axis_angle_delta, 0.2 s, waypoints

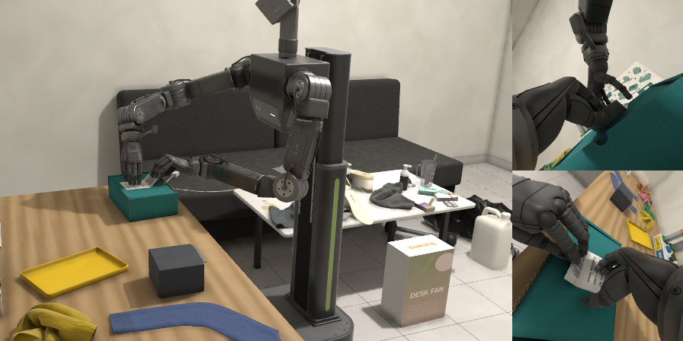R 572 -21 870, -2 -15 -99, 20 97 -15, 49, tips 13 8 105, 18 69 105, 3 70 104, -10 71 102, -23 72 92. L 521 -4 880, 86 5 -50, -50 -2 -86, 0, tips 13 -32 104, 17 -41 105, 3 -42 105, -11 -41 102, -23 -40 92. Base. Camera 1011 1789 1499, -41 -86 -31, -91 42 3

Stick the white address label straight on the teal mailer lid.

right position: -0.1 -0.2 -0.8; rotation: -0.89 0.44 0.12 1.3; gripper: 5.3; thumb: 0.0 0.0 0.0; index: 0.1 0.6 0.1; middle: 0.1 0.2 0.1; ring: 0.0 0.0 0.0; little: 0.0 0.0 0.0
left position: 0.0 0.0 0.3; rotation: -0.72 -0.15 0.68 0.1; thumb: 0.0 -0.1 0.0; index: 0.0 0.0 0.0; middle: 0.0 0.0 0.0; little: 0.0 0.0 0.0
base: 0.0 0.0 0.0
